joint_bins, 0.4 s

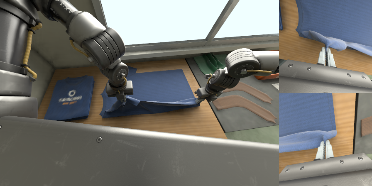R joints 101 51 -117 127 -72 -4 -29, 394 -332 94, -5 -1 -100, 23 -97 0, 5. L joints 115 11 -112 141 -59 5 49, 321 112 176, -5 -1 -100, 23 -97 0, 4. Torso joints 739. Base. Head 6 60. Camera 117 6 618, 49 5 -87, 10 -99 0

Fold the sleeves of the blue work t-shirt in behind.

128 129 128 129 128 127 129 14 128 127 128 127 128 128 127 14 128 129 128 128 128 128
